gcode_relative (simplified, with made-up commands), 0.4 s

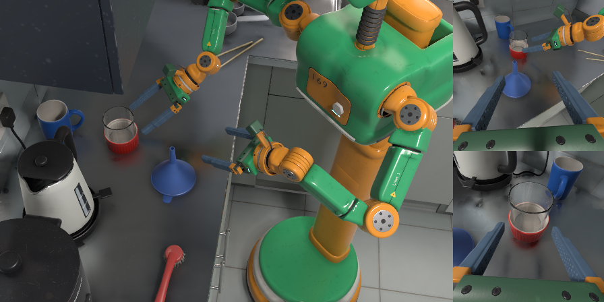R 416 -355 895, 82 -18 -55, -21 -98 1, 80. L 365 -88 1019, 18 -86 -48, -95 -28 15, 80. Camera 889 555 2071, -40 -47 -79, -80 60 4

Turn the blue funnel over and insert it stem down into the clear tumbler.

T1 G91 G1 X-0.6 Y0.5 Z-1.4
T2 G91 G1 X29.7 Y-43.1 Z-51.3 A5.5 B-4.5 C8.1 S80.0
